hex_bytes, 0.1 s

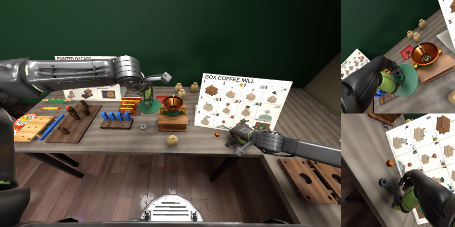R 350 538 313, 30 95 11, -33 0 94, 16, tips 17 25 107, 17 69 108, 6 44 74, -10 40 66, -21 39 60. L -99 341 394, -1 100 0, -1 0 -100, 15, tips 14 -30 124, 24 -62 125, 6 -60 124, -10 -43 56, -22 -42 51. Base. Head 0 47. Camera 557, 0 73 69, 100 0 0

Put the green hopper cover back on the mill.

800800800800800800D6F8008008008008008008008008008008008008008008008DC790751800800800FF1800800800800800800800800800800800800800800800800800800800800
